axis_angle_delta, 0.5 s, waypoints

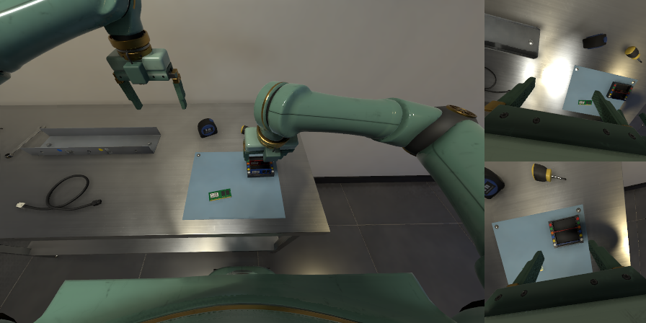R 429 -66 117, 29 2 -96, 4 -100 0, 86. L 530 209 217, 0 0 -100, 0 -100 0, 110. Camera 152 -1 478, 58 -1 -81, -2 -100 0

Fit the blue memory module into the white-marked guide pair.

right position: 0.0 0.0 0.5; rotation: 0.02 1.00 0.00 2.0
left position: 0.0 0.0 0.0
